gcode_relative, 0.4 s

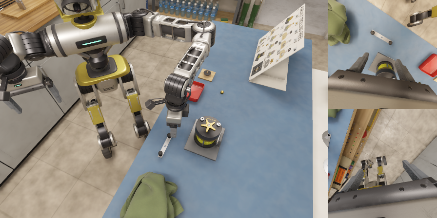R 344 -211 309, 0 0 -100, 0 -100 0, 110. L 496 198 165, 0 0 -100, -87 49 -1, 75. Base. Camera 862 25 793, -57 21 -79, 36 93 -2

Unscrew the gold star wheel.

T2 G91 G1 X13.3 Y58.0 Z8.1 A0.2 B0.0 C-32.6 S75.3
